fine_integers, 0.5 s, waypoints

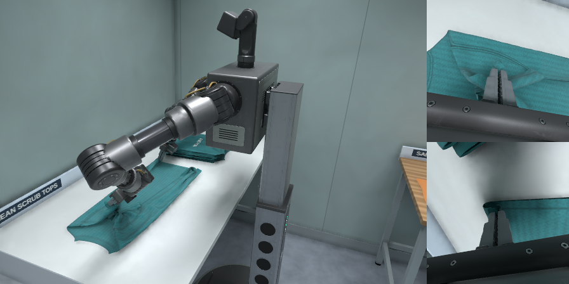R 555 -212 838, 43 0 -90, -90 0 -43, 3. L 484 291 875, 71 0 -71, 0 -100 0, 4. Base. Camera -267 1149 1598, 33 -86 -39, -93 -37 3
55537,-21181,83848,-19738,19811,-4487,339,48359,29091,87532,29007,84,12031,353,0,0,0

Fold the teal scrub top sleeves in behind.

54828,-21173,83255,-19468,19553,-4888,529,45867,29127,85133,28897,-37,12223,472,32,1,-10
